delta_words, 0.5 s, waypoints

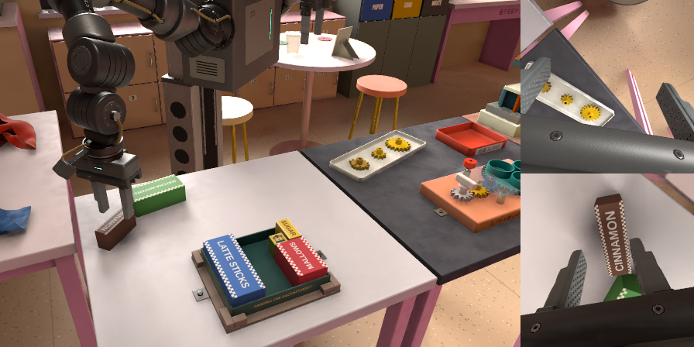R -270 501 661, 0 100 0, -95 0 33, 46. L 151 285 1194, 0 100 0, 40 0 91, 110. Camera 575, 1 53 85, 100 -3 0

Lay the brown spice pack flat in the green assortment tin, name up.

R left 8 down 4 away 4 cw 3 L right 0
